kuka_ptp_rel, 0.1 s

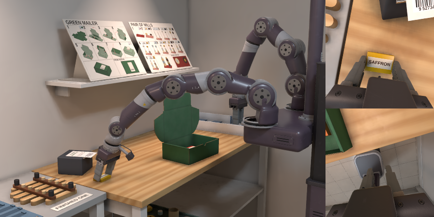R joints 6 18 22 116 1 23 -6, 380 -221 152, 0 0 -100, 0 -100 0, 28. L joints 32 72 13 48 16 29 -37, 592 487 21, 34 5 -94, 15 -99 0, 61. Torso joints 789. Base. Camera -600 1533 574, 63 -75 -18, -77 -64 0

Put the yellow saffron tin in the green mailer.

R: PTP_REL {A1 0.04, A2 -0.06, A3 0.00, A4 0.05, A5 0.02, A6 -0.01, A7 -0.06}
L: PTP_REL {A1 -0.19, A2 -3.06, A3 0.69, A4 2.19, A5 0.07, A6 0.24, A7 -0.34}
L: GRIP(58.6)
